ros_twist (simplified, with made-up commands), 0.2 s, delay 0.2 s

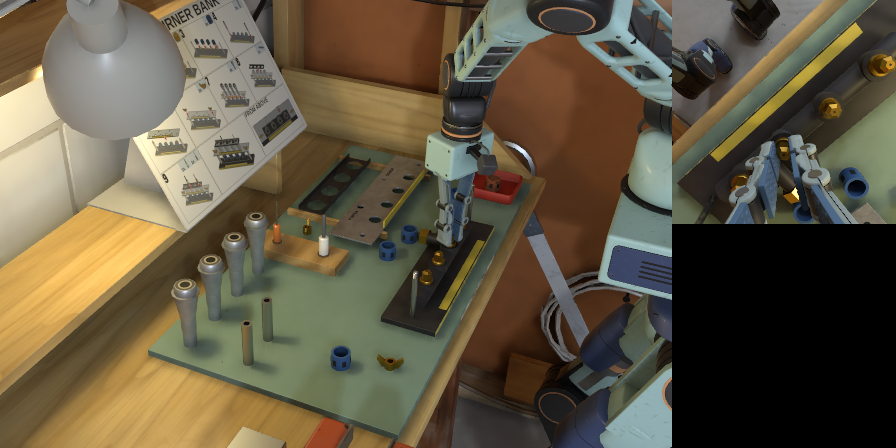R 355 26 81, 0 0 -100, 46 89 0, 13. Base. Camera 55 1199 835, 34 -78 -53, -91 -41 2

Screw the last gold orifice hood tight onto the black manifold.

twist: {linear: {x: 0.000, y: 0.000, z: 0.000}, angular: {x: 0.00, y: 0.00, z: 0.03}}
gripper: {position: 0.024}
cmd_vel: {linear: {x: 0.000, y: 0.000}, angular: {z: 0.00}}
